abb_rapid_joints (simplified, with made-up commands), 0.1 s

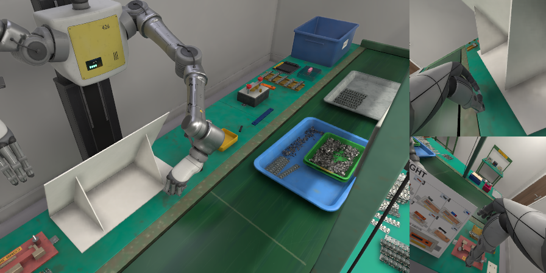R joints 9 134 -28 130 89 -20 43, 493 -502 1049, 0 0 -100, 100 0 0, 104, tips 9 -10 133, 25 112 135, 7 113 135, -11 113 131. L joints 79 8 -78 42 127 -53 -55, 686 -156 785, -16 -14 -98, -4 99 -13, 2, tips 18 -38 123, 19 -64 124, 7 -48 71, -11 -45 64. Torso joints 667. Base. Camera 1193 -588 1552, -51 59 -62, 76 65 0
T_ROB_R: MoveAbsJ [9.0,134.4,-28.3,129.7,89.3,-20.0,43.3], v10, fine, tool0;
T_ROB_R: g_MoveTo 103.7;
T_ROB_R: Set_thumb [8.8,-10.0,133.1];
T_ROB_R: Set_index [24.9,112.2,134.9];
T_ROB_R: Set_middle [6.5,112.7,135.3];
T_ROB_R: Set_ring [-11.4,113.1,131.3];
T_ROB_L: MoveAbsJ [79.3,8.0,-77.9,41.8,126.6,-53.0,-55.3], v10, fine, tool0;
T_ROB_L: g_MoveTo 1.6;
T_ROB_L: Set_thumb [17.6,-38.2,122.6];
T_ROB_L: Set_index [18.9,-64.1,123.8];
T_ROB_L: Set_middle [6.8,-48.0,71.5];
T_ROB_L: Set_ring [-11.2,-44.7,64.0];
Set_torso [666.7];
Set_base [0.0,0.0,0.0];

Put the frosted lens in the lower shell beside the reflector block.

T_ROB_R: MoveAbsJ [9.0,134.4,-28.3,129.7,89.2,-19.9,43.4], v10, fine, tool0;
T_ROB_L: MoveAbsJ [79.4,8.9,-78.1,43.4,126.6,-52.6,-54.9], v80, fine, tool0;
T_ROB_L: g_MoveTo 0.0;
T_ROB_L: Set_thumb [18.5,-43.5,120.5];
T_ROB_L: Set_index [19.6,-59.2,121.9];
T_ROB_L: Set_middle [6.8,-48.0,71.4];
T_ROB_L: Set_ring [-11.2,-44.8,63.9];
